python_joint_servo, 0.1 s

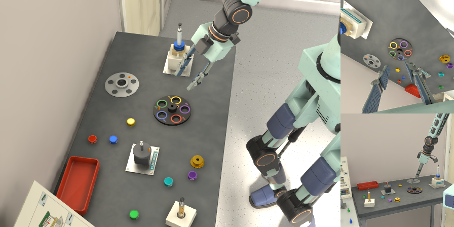R joints 37 17 14 135 -17 3 -31, 449 -168 158, 42 -12 -90, -34 90 -28, 48. Torso joints 391. Camera 817 684 1105, -22 -60 -77, -94 34 1
arm.servo_j([0.649, 0.295, 0.252, 2.363, -0.292, 0.044, -0.543])
arm.gripper.move(0.048)
torso.move(0.391)

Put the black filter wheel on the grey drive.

arm.servo_j([0.908, 0.395, 0.467, 2.330, -0.279, 0.027, -0.584])
